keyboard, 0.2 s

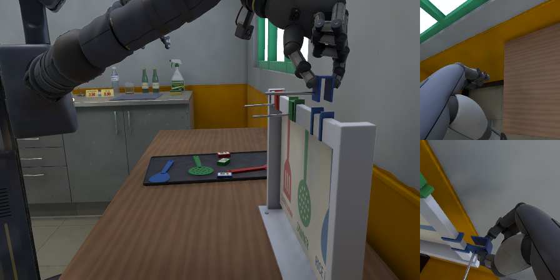R 147 28 432, 0 76 -64, 100 0 0, 6, tips 16 31 124, 17 59 126, 7 45 63, -10 43 56, -22 42 51. L -246 -61 1568, 0 100 0, -90 0 -44, 96, tips 15 12 123, 21 -106 124, 4 -106 125, -13 -107 122, -28 -104 102. Base. Camera 377, -1 24 97, 100 3 0

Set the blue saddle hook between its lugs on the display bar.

R> a1 f5 l1 x6
